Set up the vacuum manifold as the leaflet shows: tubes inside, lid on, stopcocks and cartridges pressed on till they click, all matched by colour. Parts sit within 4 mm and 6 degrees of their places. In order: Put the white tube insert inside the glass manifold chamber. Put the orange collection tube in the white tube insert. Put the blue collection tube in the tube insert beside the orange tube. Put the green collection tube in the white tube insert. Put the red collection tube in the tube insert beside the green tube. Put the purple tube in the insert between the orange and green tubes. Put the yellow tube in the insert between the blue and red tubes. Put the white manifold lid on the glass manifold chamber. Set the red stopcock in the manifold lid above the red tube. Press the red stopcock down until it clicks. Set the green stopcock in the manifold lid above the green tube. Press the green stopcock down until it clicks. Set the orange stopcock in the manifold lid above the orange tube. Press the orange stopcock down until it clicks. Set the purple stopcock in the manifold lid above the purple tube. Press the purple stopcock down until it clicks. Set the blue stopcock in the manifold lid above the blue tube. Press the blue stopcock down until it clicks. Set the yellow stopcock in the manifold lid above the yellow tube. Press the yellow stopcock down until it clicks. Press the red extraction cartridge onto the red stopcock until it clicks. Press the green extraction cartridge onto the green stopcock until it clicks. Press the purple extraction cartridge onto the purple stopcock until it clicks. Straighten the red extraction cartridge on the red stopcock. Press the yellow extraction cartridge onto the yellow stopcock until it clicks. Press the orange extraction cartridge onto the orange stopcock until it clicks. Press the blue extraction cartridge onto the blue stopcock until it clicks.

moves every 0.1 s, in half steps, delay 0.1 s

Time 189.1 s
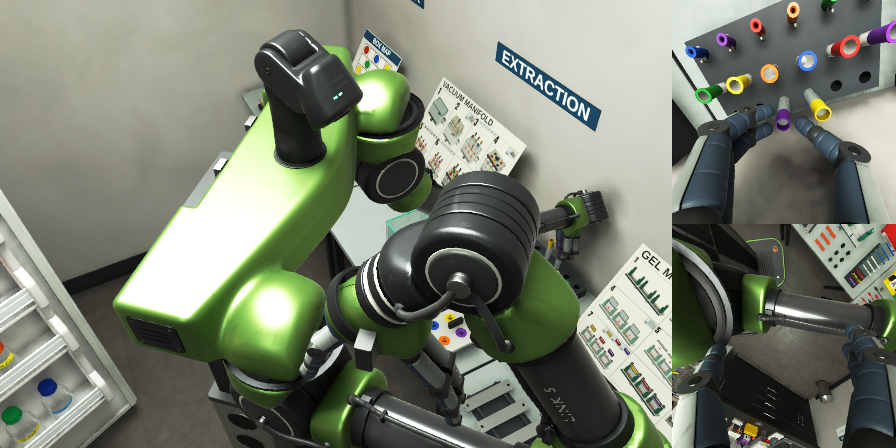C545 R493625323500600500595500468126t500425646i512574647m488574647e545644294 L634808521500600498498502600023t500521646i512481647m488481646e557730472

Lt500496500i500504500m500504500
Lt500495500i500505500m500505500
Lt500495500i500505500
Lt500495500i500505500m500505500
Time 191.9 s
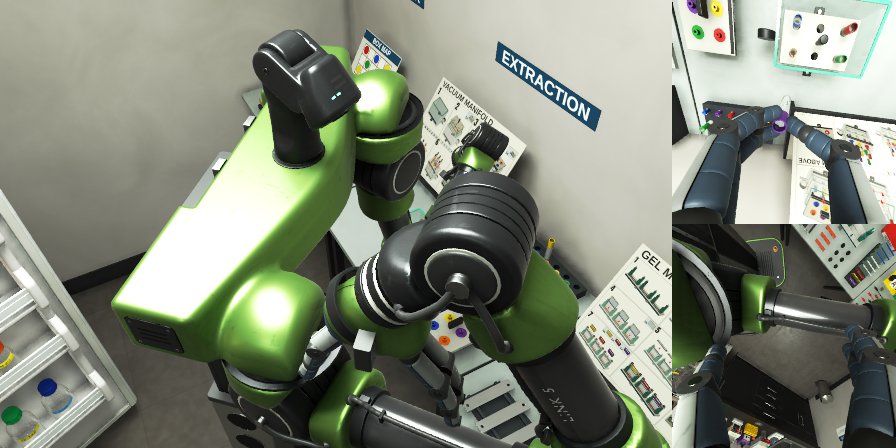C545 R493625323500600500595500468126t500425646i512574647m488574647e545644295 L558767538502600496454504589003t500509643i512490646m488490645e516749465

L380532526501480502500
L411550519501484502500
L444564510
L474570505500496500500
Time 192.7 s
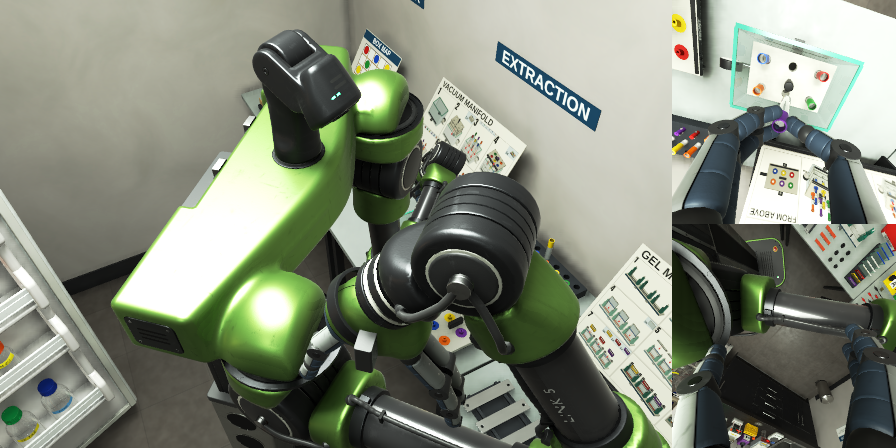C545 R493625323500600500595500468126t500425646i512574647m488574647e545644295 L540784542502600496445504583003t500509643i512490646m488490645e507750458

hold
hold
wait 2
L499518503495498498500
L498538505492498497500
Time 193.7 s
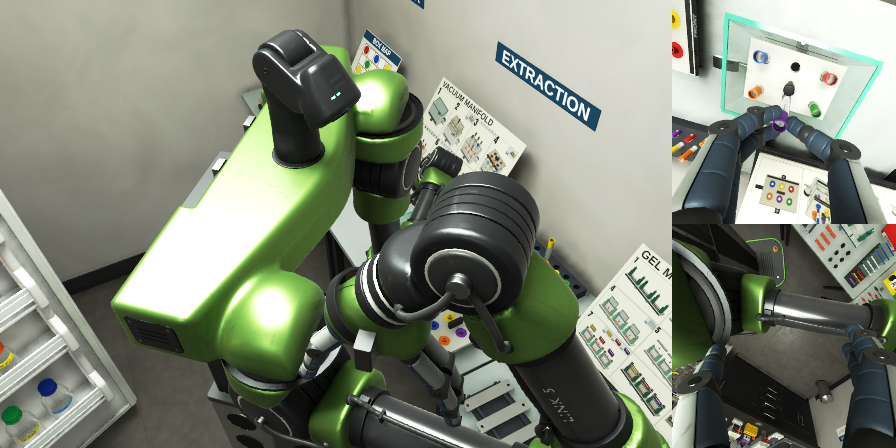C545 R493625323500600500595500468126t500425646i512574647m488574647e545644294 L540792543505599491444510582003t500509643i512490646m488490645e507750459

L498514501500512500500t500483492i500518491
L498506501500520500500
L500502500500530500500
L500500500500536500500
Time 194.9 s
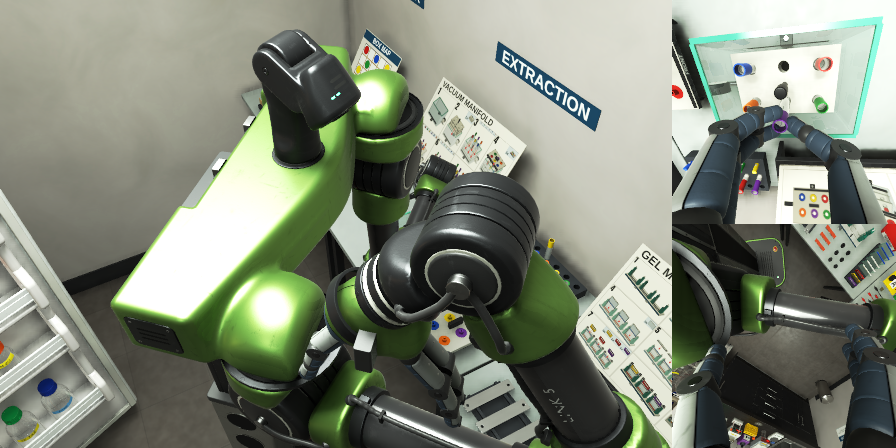C545 R493625323500600500595500468126t500425646i512574647m488574647e545644295 L541796543502599490475511596003t500510644i512490646m488490645e505751456

hold
L497514499505500502500
L499530498510500503500
L499538498510500503500
L499534498509500501500
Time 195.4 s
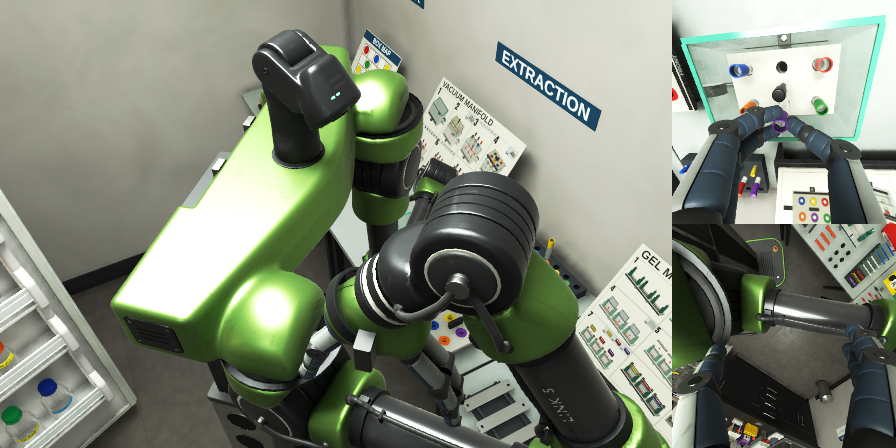C545 R493625323500600500595500468126t500425646i512574647m488574647e545644295 L541799543501600493475507597003t500510644i512490645m488490645e504751454

L497522499504492500500
L497510499503484501500
L496504500500472500500
L496504500500464500500
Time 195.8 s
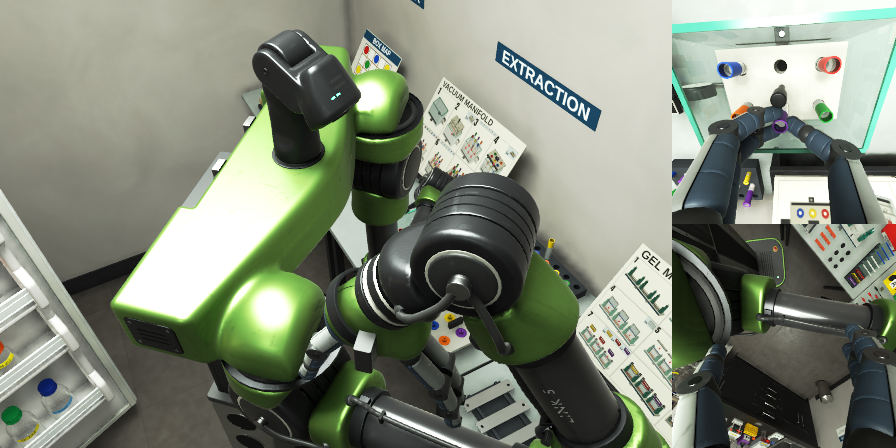C545 R493625323500600500595500468126t500425646i512574647m488574647e545644295 L541803543500600496469504595003t500510644i512490645m488490645e504751454

L496506500500460500500
L498506501500462500500
L498508501500484500500
L496512501500506500500
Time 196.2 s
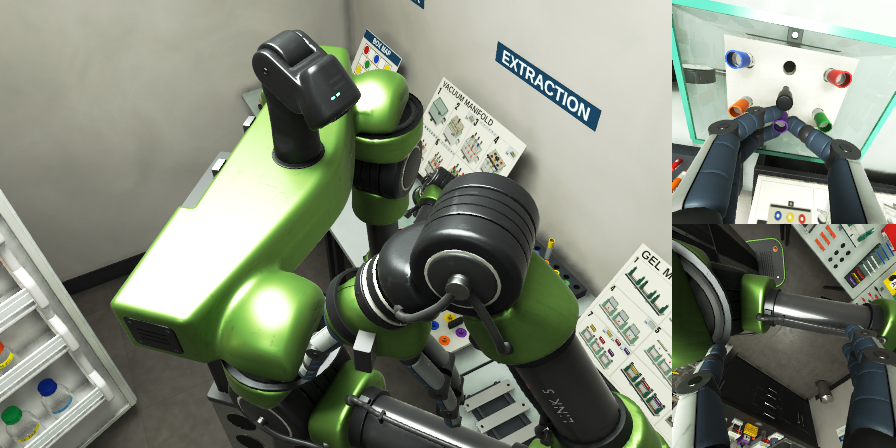C545 R493625323500600500595500468126t500425646i512574647m488574647e545644295 L540804543501600496449504586003t500510644i512490645m488490645e506751455

L496514501500520500500
L496512501500520500500
L498508501500514500500
hold
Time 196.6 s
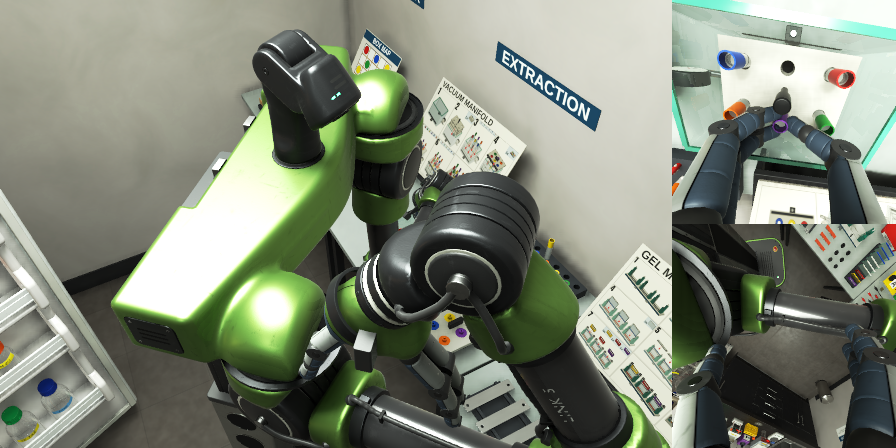C545 R493625323500600500595500468126t500425646i512574647m488574647e545644295 L540806543501600496457504590003t500510644i512490645m488490645e505751455

L498500501
hold
hold
Lt500486494i500514494m500513495
Lt500495498i500505498m500504498
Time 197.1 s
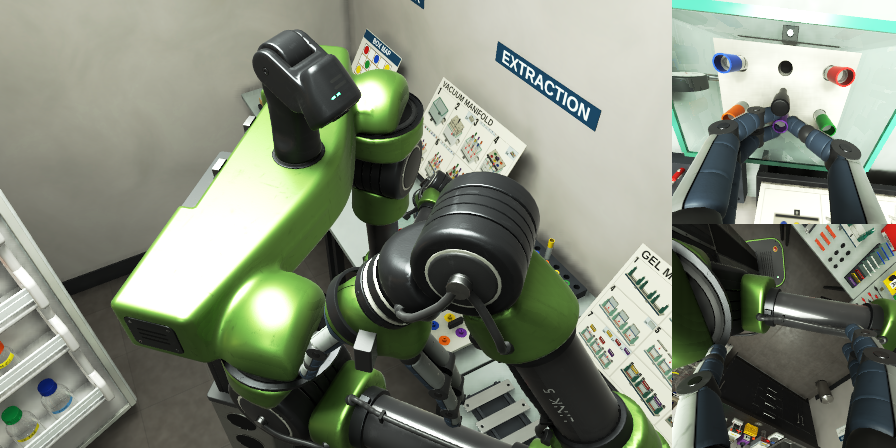C545 R493625323500600500595500468126t500425646i512574647m488574647e545644295 L540807543501600496459504591003t500510644i512490645m488490645e505751454

Lt500501500i500499500m500499500
Lt500502500i500498500m500498500
Lt500503500i500497500m500497500
Lt500504500i500496500m500496500
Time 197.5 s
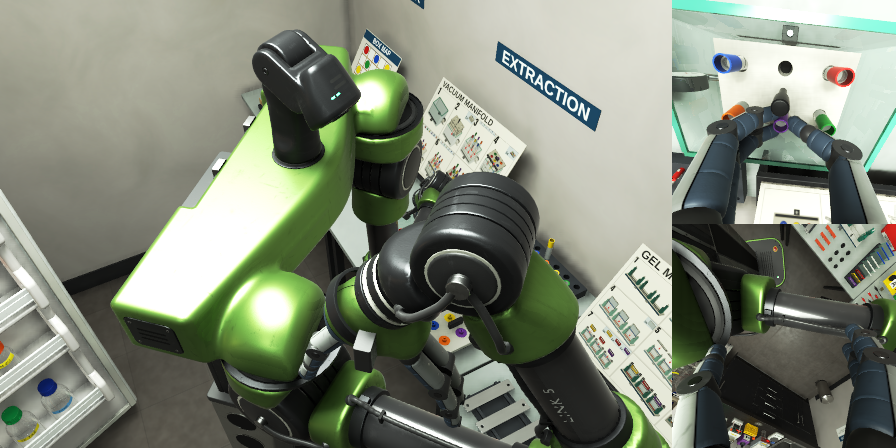C545 R493625323500600500595500468126t500425646i512574647m488574647e545644295 L540807543501600496459504591008t500513645i512488646m488488646e505751454

Lt500506500i500494500m500494500
Lm500495501
Lt500504501i500496501
hold
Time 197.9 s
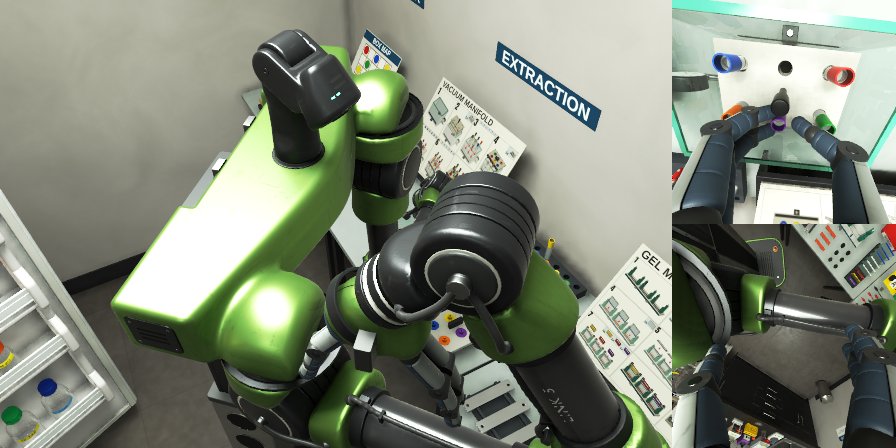C545 R493625323500600500595500468126t500425646i512574647m488574647e545644295 L540807543501600496459504591019t500518645i512483646m488482646e505751454

L497494499
L497472499
L500446500
L510426498500504500500
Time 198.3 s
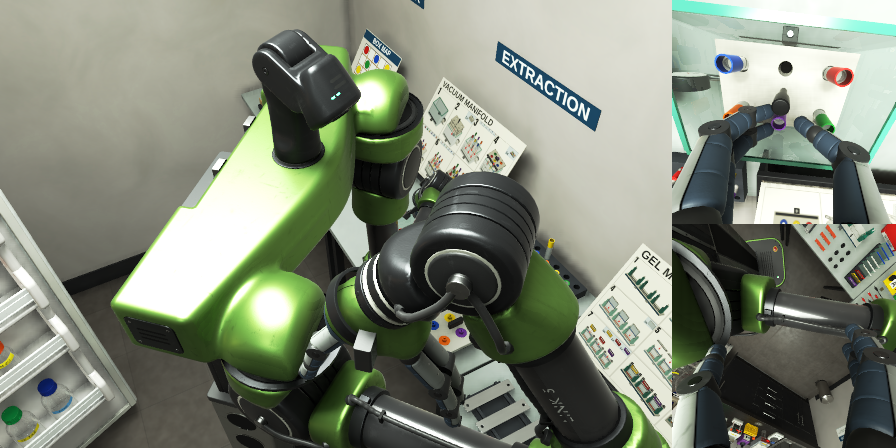C545 R493625323500600500595500468126t500425646i512574647m488574647e545644295 L540804543501600496459504591022t500520646i512481647m488482646e505751454

L526422496500506500500
L563450491500510500500
L596482487500512500500
L618510485500516500500
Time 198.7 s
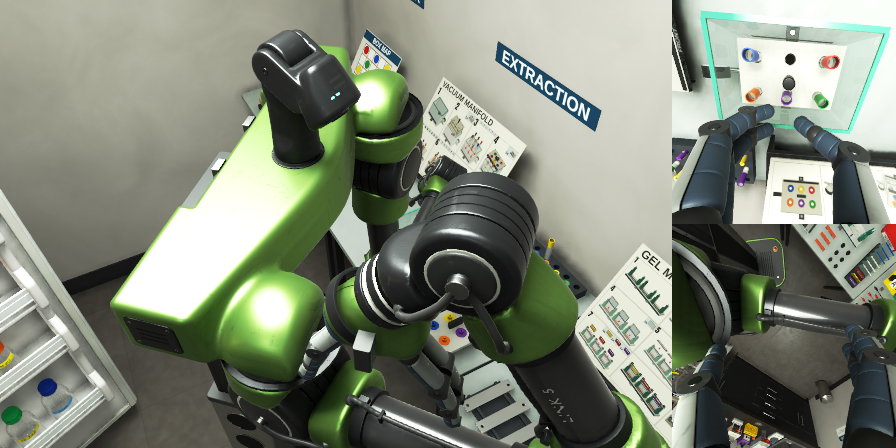C545 R493625323500600500595500468126t500425646i512574647m488574647e545644295 L547793542500600496463504593022t500520646i512481647m488482646e508750458

L624522483500516500500
L626524482502516499500
L626524482501516497500
L624520483501516497500
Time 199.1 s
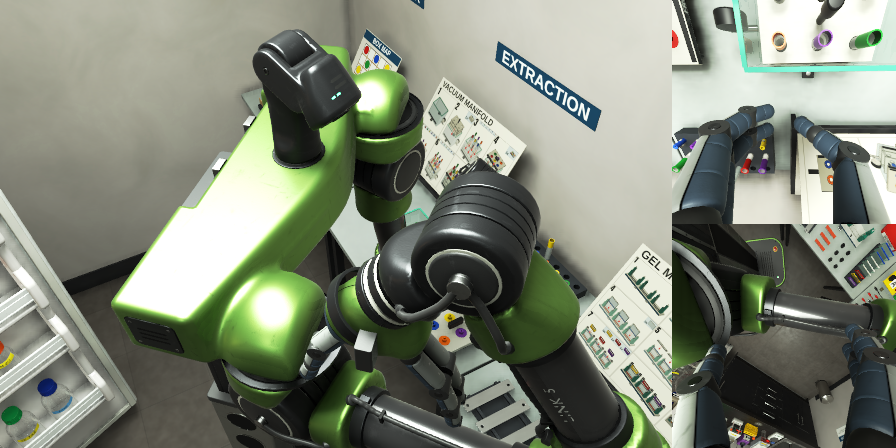C545 R493625323500600500595500468126t500425646i512574647m488574647e545644294 L570796539499600497472503596022t500520646i512481647m488482646e517749463

L624518483501516497500
L626514482501516497500
L628512482501516497500
L628506482502516499500
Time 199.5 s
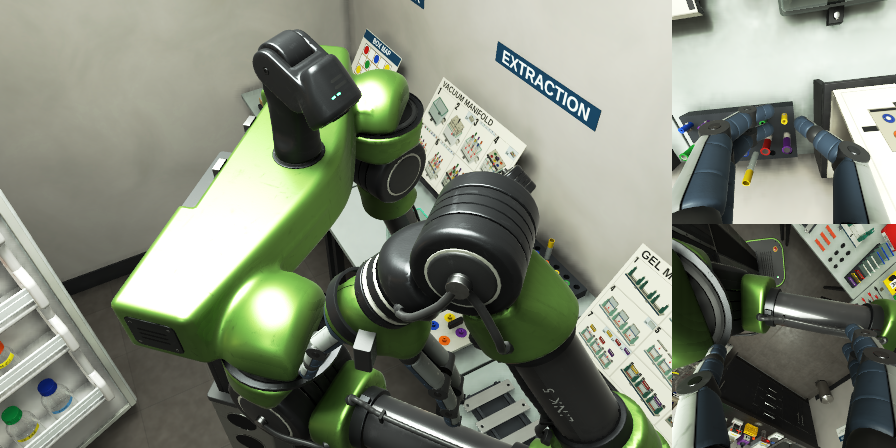C545 R493625323500600500595500468126t500425646i512574647m488574647e545644294 L594800536500600498482502598022t500520646i512481647m488482646e530745469

L626502482502516499500
L624496483501516497500
L618496483499514498500
L597498485499512498500
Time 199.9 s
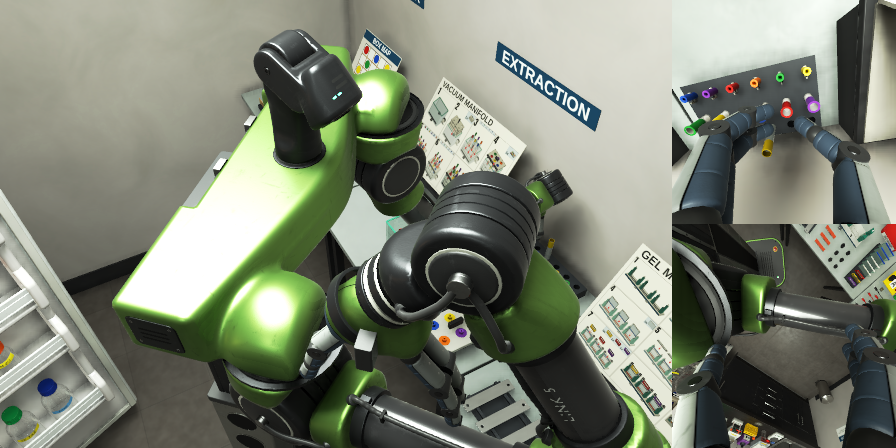C545 R493625323500600500595500468126t500425646i512574647m488574647e545644294 L617801533499600498492502600022t500520646i512481647m488482646e546736474

L570500488501510497500
L538502494501506497500
hold
L502498499
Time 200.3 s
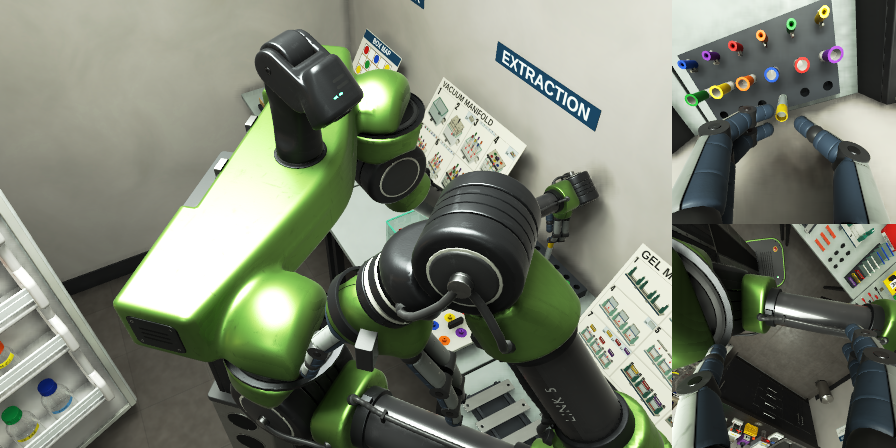C545 R493625323500600500595500468126t500425646i512574647m488574647e545644294 L629801531500600498497501600022t500520646i512481647m488482646e554731476

hold
hold
hold
hold
L497512499
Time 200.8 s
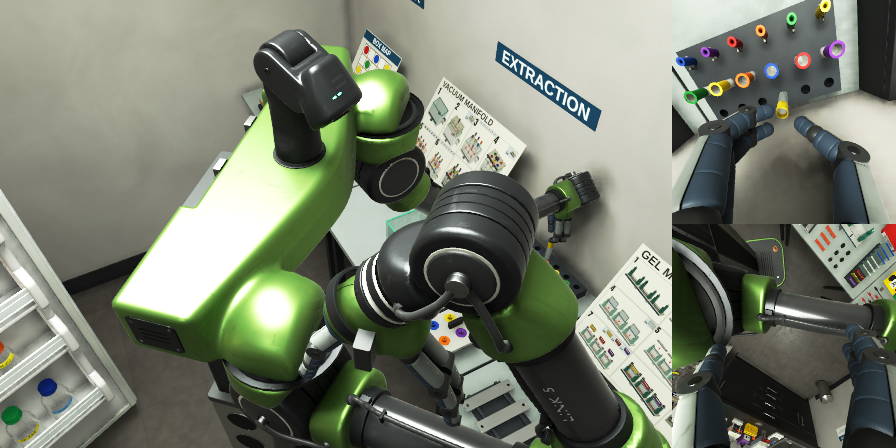C545 R493625323500600500595500468126t500425646i512574647m488574647e545644294 L629801531500600499497501600022t500520646i512481647m488482646e554731476

L497528497
L495536498
L497534497
L497522499500500500500
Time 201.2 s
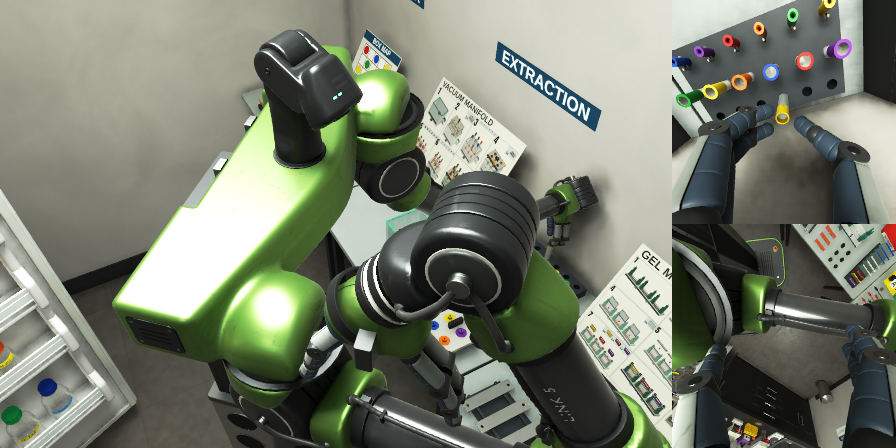C545 R493625323500600500595500468126t500425646i512574647m488574647e545644294 L629807531500600498497502600022t500520646i512481647m488482646e555730476

hold
hold
hold
Lt500496500i500505500m500504500
Lt500495500m500505500
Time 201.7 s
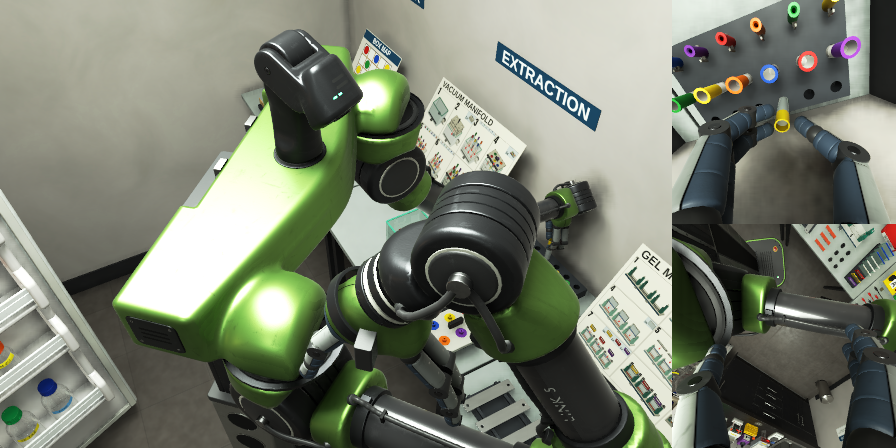C545 R493625323500600500595500468126t500425646i512574647m488574647e545644294 L629809531500600498497502600021t500520646i512481647m488482646e555729476

Lt500495500i500505500
Lt500495500i500506500m500505500
Lt500498499i500502499m500501499
Lt500490496i500508497m500507497
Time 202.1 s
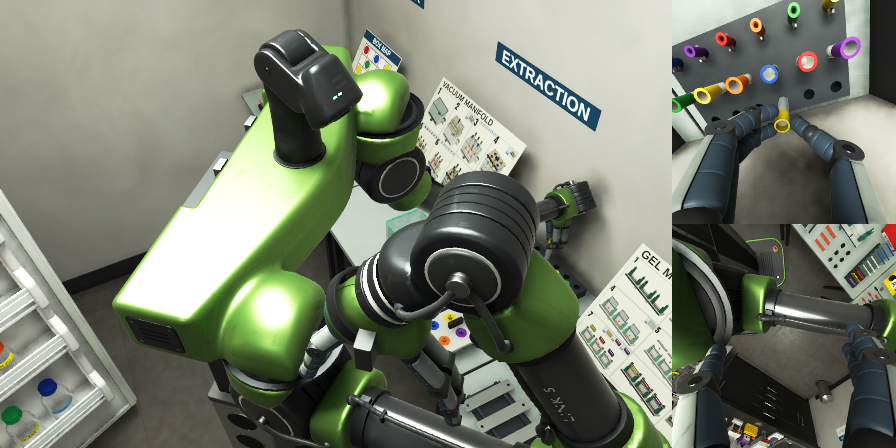C545 R493625323500600500595500468126t500425646i512574647m488574647e545644294 L629809531500600498497502600009t500514646i512487647m488487647e555729476

Lt500496499i500503499m500502500
Lt500490496i500508497m500507498
Lt500486494i500513495m500512496
Lt500485493i500514495m500513495
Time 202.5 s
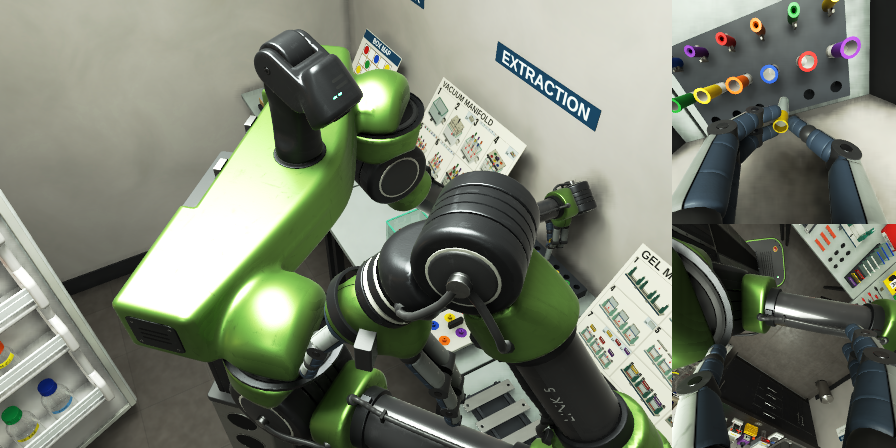C545 R493625323500600500595500468126t500425646i512574647m488574647e545644294 L629809531500600498497502600005t500511644i512489646m488489646e555729476

L497492499i500514494m500513494
L497472499t500485492
L496446500t500484492
L483420500500496500500i500514494
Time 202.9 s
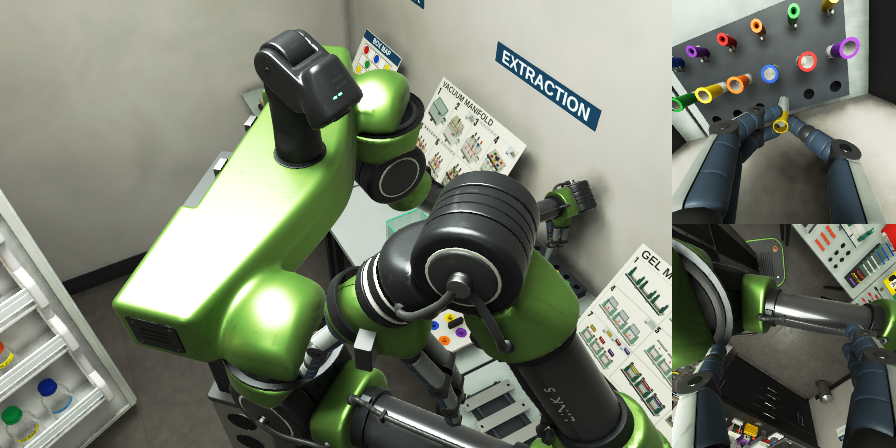C545 R493625323500600500595500468126t500425646i512574647m488574647e545644294 L629806531500600498497502600003t500510644i512490646m488490646e554730476

L466406500500490500500m500513494
L441404501500486500500t500483491i500516493m500514493
L420408503498484501500t500481490i500517492m500516492
L403418505498482501500t500480490i500518492
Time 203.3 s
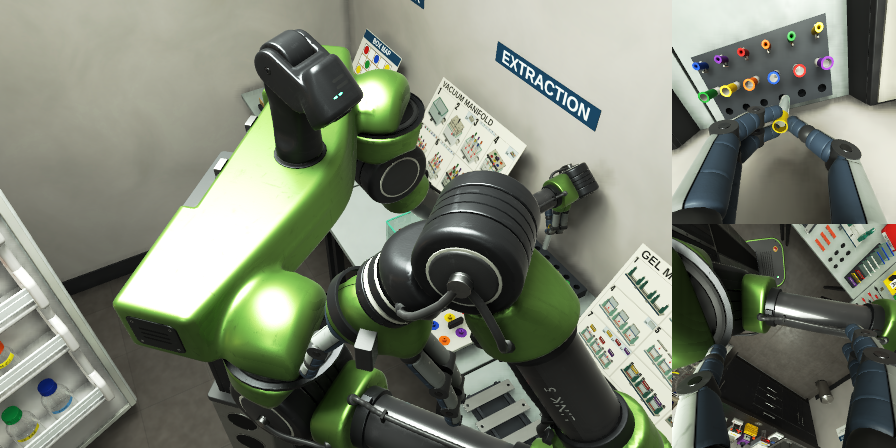C545 R493625323500600500595500468126t500425646i512574647m488574647e545644294 L623790531500600499491501600003t500510644i512490646m488490645e546736473

L393426504498482501500
L386436505498482501500t500481490
L383442506498482501500
L381450507499482503500
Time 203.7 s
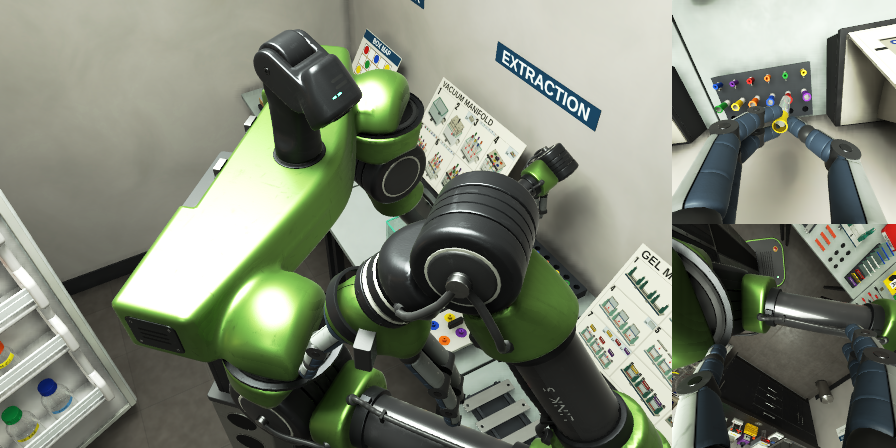C545 R493625323500600500595500468126t500425646i512574647m488574647e545644294 L604777532501600498480502598003t500510644i512490646m488490645e535742471

L379456507499480503500
L376464506498480501500
L374470507498482501500
L372476506498482501500
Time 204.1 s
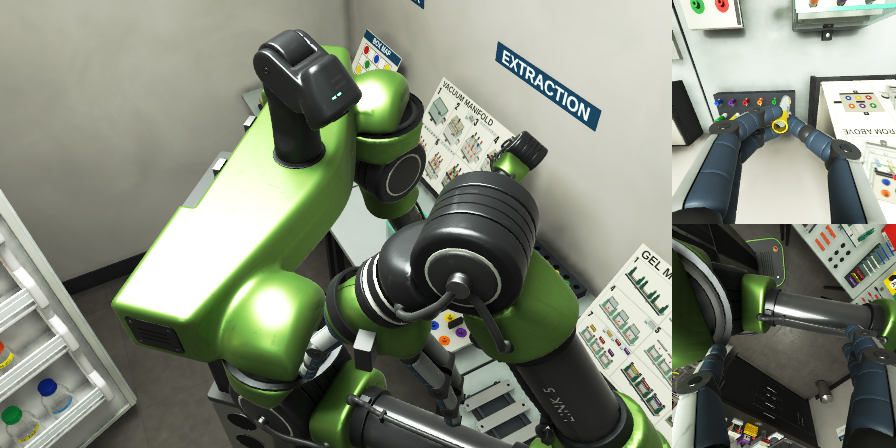C545 R493625323500600500595500468126t500425646i512574647m488574647e545644295 L582769534501600497469503595003t500510644i512490646m488490645e524747468

L372482506499482503500
L370488507499482503500
L372494508500482500500
L372502508500482500500
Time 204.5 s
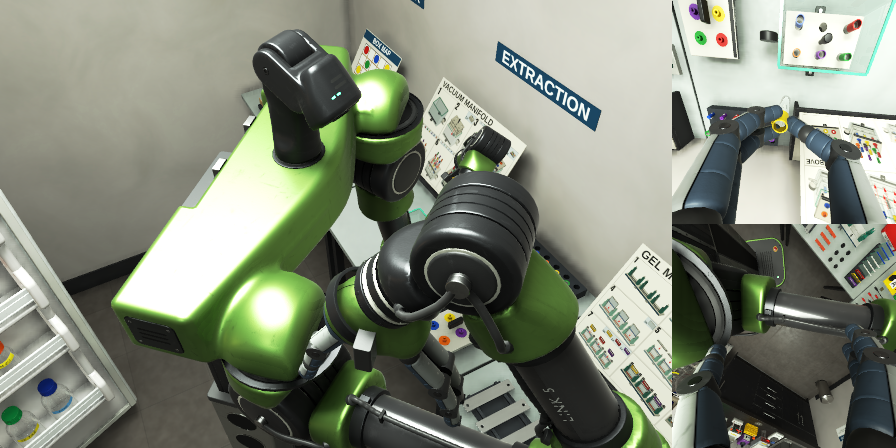C545 R493625323500600500595500468126t500425646i512574647m488574647e545644295 L559766535502600497458504591003t500510644i512490646m488490645e513749463

L372510508500482500500
L376522506499482503500
L384532505499484503500
L416550504501488502500
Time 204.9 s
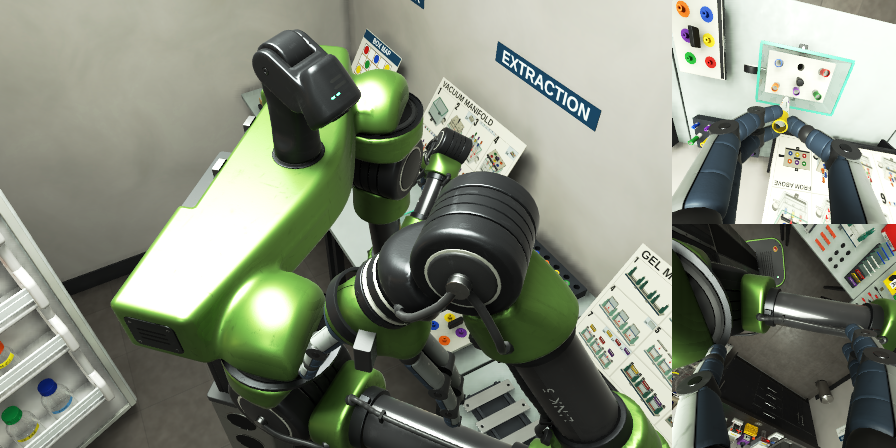C545 R493625323500600500595500468126t500425646i512574647m488574647e545644295 L537769536502600496448504586003t500510644i512490646m488490645e505751456

L451564501500492500500
L479568501
L492560501
L498540501t500482491i500518491m500517492
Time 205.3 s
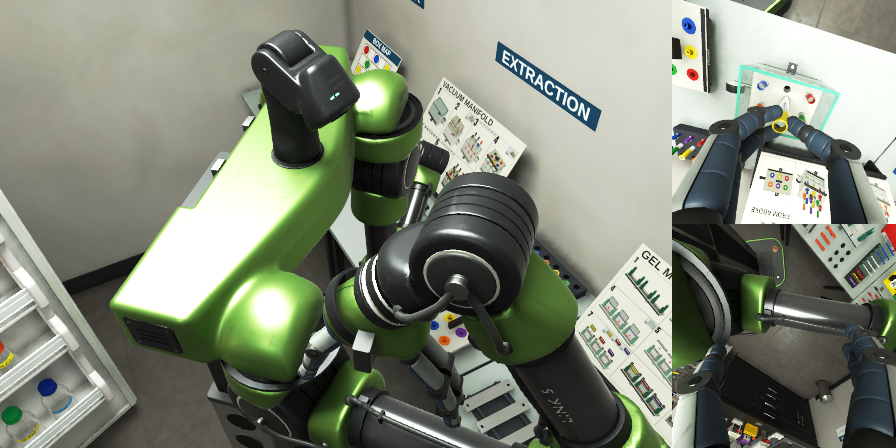C545 R493625323500600500595500468126t500425646i512574647m488574647e545644295 L528780537502600496444505583003t500510644i512490646m488490645e502751450

hold
hold
hold
hold
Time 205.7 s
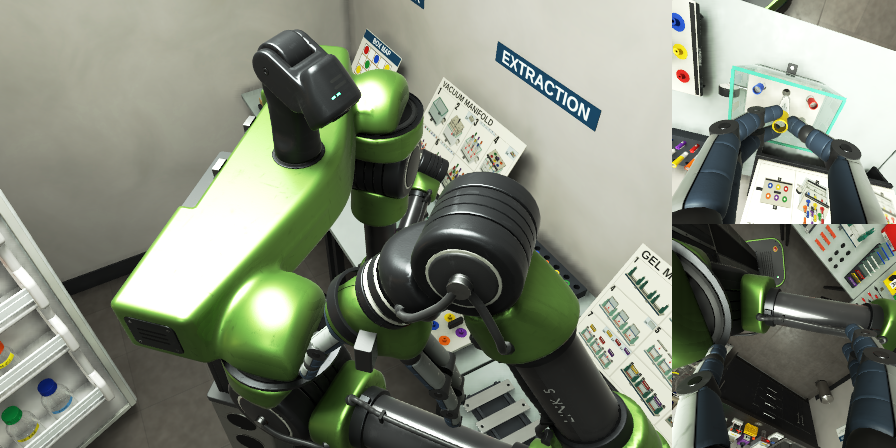C545 R493625323500600500595500468126t500425646i512574647m488574647e545644295 L528784537502600496444504583003t500510644i512490646m488490645e502751449

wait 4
L498500501
hold
hold
L495518504497500499500
L493538505494498496500
L493546505494498496500
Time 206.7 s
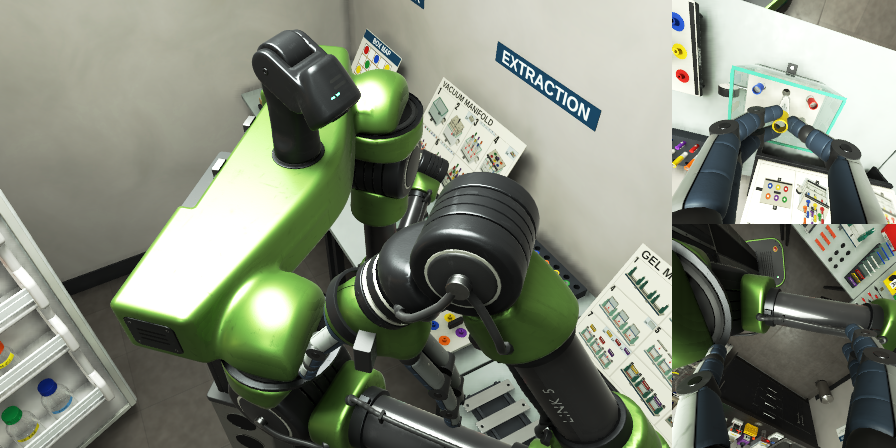C545 R493625323500600500595500468126t500425646i512574647m488574647e545644295 L528786537502600495444505583003t500510644i512490646m488490645e502751449

L495542504495500498500
L496532501497502499500
L498524501499504498500
L498514501500512500500
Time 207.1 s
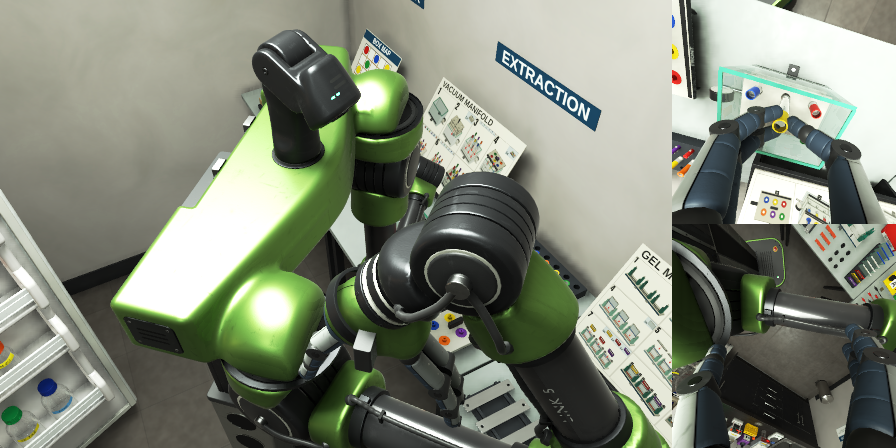C545 R493625323500600500595500468126t500425646i512574647m488574647e545644295 L528793538504600492444508583003t500510644i512490646m488490645e502751449

L498506501500522500500
L498502501500530500500
L498502501500536500500
L501502502502536499500
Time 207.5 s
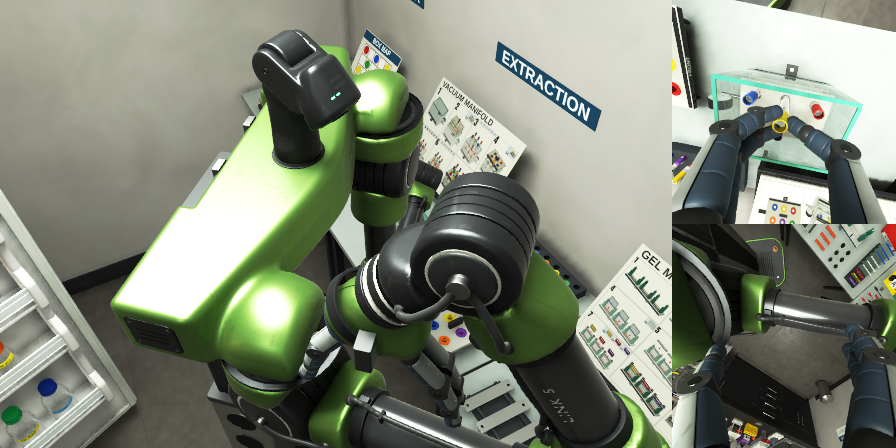C545 R493625323500600500595500468126t500425646i512574647m488574647e545644295 L528794538503600492457509590003t500510644i512490646m488490645e501751448

L501502502502532499500t500482492m500518491
L500506500500522500500
L497508499500514500500
L497508499
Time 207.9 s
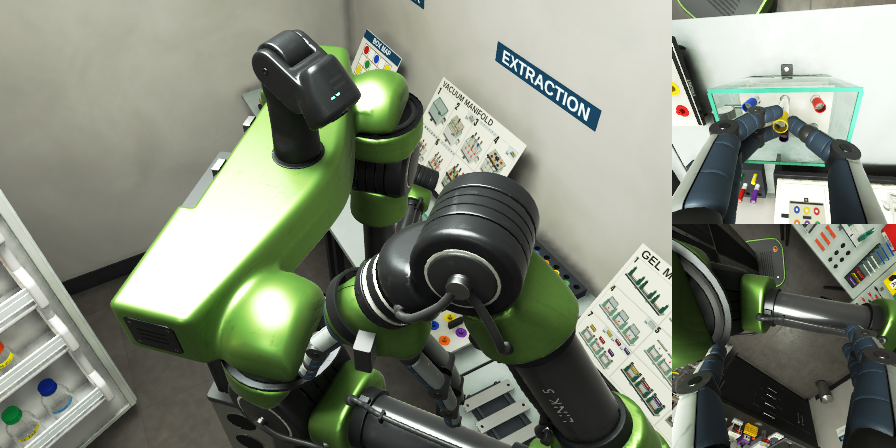C545 R493625323500600500595500468126t500425646i512574647m488574647e545644295 L528795538501600492473508596003t500510644i512490646m488491645e501751446

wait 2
Lt500483492i500517492m500516492
hold
L498502501
L498514501
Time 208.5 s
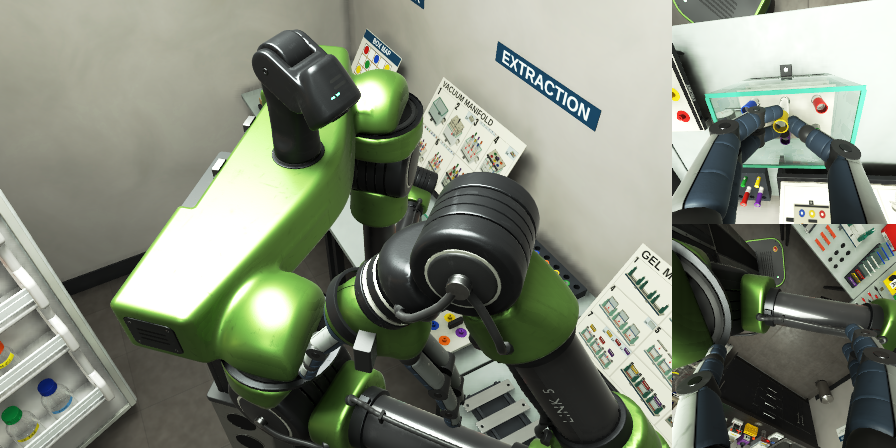C545 R493625323500600500595500468126t500425646i512574647m488574647e545644295 L528796538501600492475508597003t500510644i512490646m488491645e501751446

L498530501
L498536501
L498534501
L498522501500492500500
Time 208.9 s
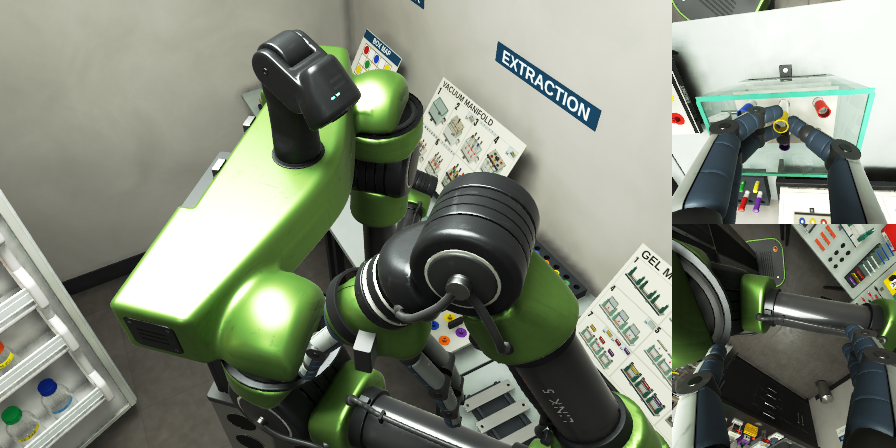C545 R493625323500600500595500468126t500425646i512574647m488574647e545644295 L528801538501600492475508597003t500510644i512490646m488491645e501751445

L497510499500484500500
L497504499499474498500
L496504500499466498500
L497506499500460500500
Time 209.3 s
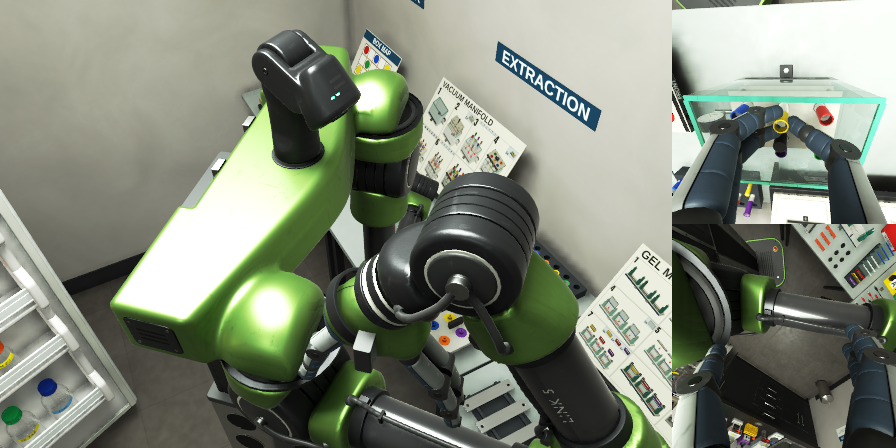C545 R493625323500600500595500468126t500425646i512574647m488574647e545644295 L528803538502600492465508593003t500510644i512490646m488491645e501751446

L497508499500462500500
L498510501500482500500
L496514501500506500500
L498514501500520500500
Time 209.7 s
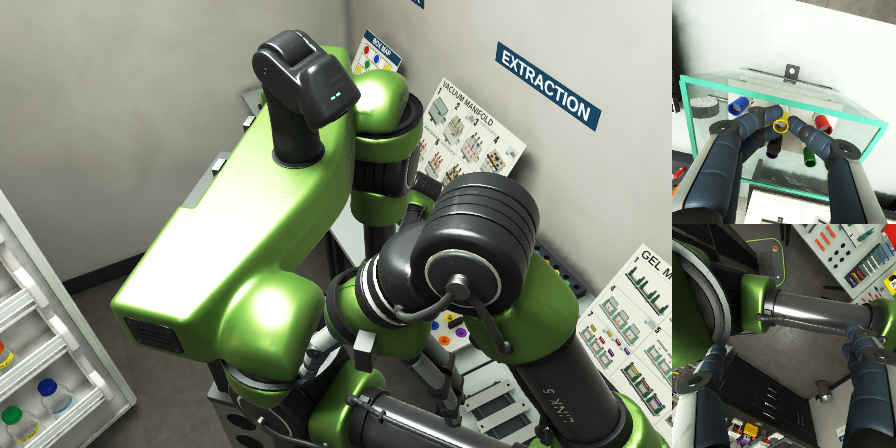C545 R493625323500600500595500468126t500425646i512574647m488574647e545644295 L528805538504600493449508586003t500511644i512490646m488491645e501751447

L498512501500522500500
hold
hold
hold
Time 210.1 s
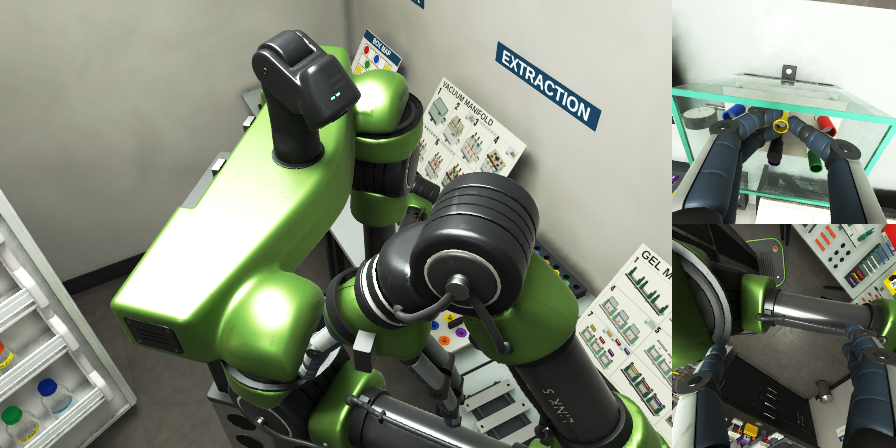C545 R493625323500600500595500468126t500425646i512574647m488574647e545644295 L528807538503600492459508591003t500511644i512490646m488491645e501751447

R502506506514500510500t500504500i500496500m500496500 Lt500487494i500512494m500512494
R506512511531500520500t500512500i500488500m500488500 L498494501t500496498i500504498m500504498
R511516517551500532500 L497472499t500501500i500499500m500499500
R514514520564502540500t500511499i500490499m500490499 L500444496500502500500t500502500i500498500m500498500
